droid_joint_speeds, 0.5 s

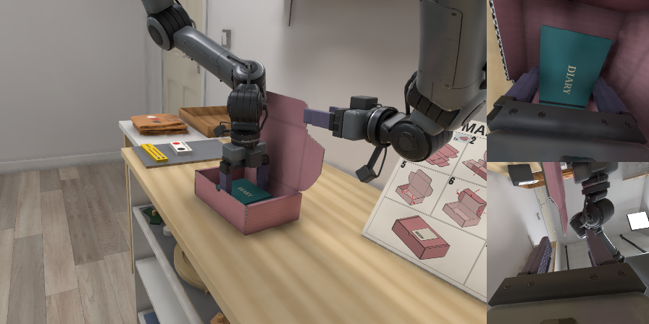R joints 37 50 -78 79 -30 59 19, 382 -136 254, -11 99 -7, -99 -11 0, 60. L joints 27 12 -78 76 -54 -58 42, 293 3 41, 6 1 -100, 99 10 6, 89. Torso joints 638. Base. Camera -93 -693 402, 45 83 -34, 89 -46 6

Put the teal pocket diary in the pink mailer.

[0.00, 0.00, 0.00, 0.00, 0.00, 0.00, 0.00, 0.36, 0.01, -0.03, -0.08, -0.14, 0.16, 0.08, -0.11, 0.00, 0.000, 0.000, 0.000, 0.000]
